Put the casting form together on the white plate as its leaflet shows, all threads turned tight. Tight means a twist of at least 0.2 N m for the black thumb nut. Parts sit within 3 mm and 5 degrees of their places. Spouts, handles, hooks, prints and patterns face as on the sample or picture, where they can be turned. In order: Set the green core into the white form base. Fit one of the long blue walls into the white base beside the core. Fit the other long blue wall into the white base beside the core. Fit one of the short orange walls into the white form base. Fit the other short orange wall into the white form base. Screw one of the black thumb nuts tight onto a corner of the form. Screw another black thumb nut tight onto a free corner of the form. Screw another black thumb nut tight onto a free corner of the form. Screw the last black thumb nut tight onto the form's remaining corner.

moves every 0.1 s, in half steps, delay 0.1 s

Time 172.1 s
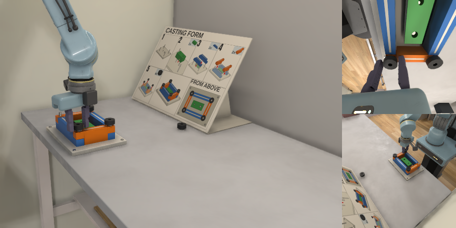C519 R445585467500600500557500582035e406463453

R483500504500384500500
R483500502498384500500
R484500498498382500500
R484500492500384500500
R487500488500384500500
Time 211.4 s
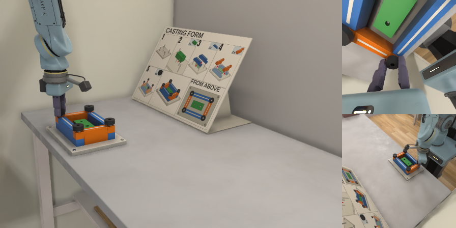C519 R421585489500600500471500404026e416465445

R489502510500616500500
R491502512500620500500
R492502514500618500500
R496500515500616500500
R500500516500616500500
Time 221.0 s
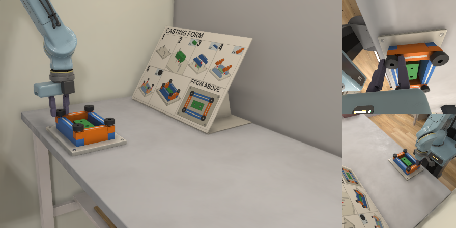C519 R425586494500600500581501559028e389466467

R501500488500620500500
R501500490500600500500
R500502494500574500500
R500502494500544500500
hold
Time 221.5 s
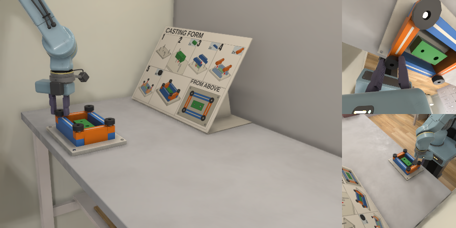C519 R426586491500600500596501473029e382468472

hold
R500500500500508500510
R500500500500508500509
hold
hold
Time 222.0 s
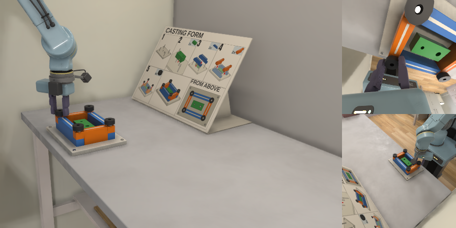C519 R425586491499600500594501466034e381468473

hold
R502498499
R507496498
R506488500
R502480500
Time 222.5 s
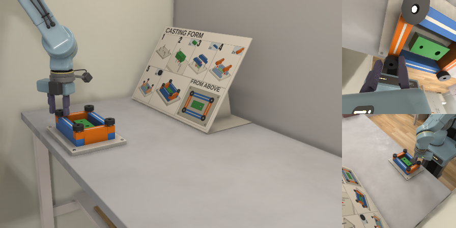C519 R426585491499600500593501464037e381468473

R498462500
R498446500
R500430498
R500424500
R500426500
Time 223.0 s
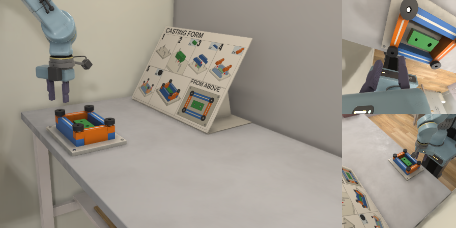C519 R426573491500600500593500464037e376463465

R500438500
R502454500
R500472500
R500488500
hold
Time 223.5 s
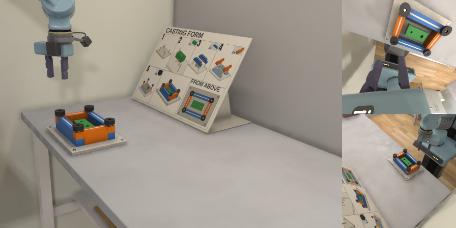C519 R426558490500600500593500464037e373457454

hold
R500500500
hold
hold
hold
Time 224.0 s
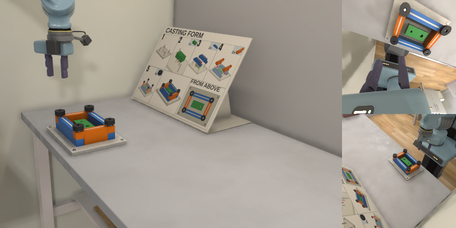C519 R426557491500600500593500464037e372457454

hold
hold
hold
hold
hold
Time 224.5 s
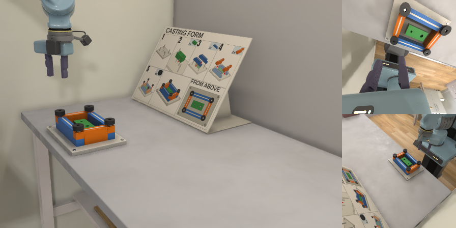C519 R426557491500600500593500464037e372457454

done
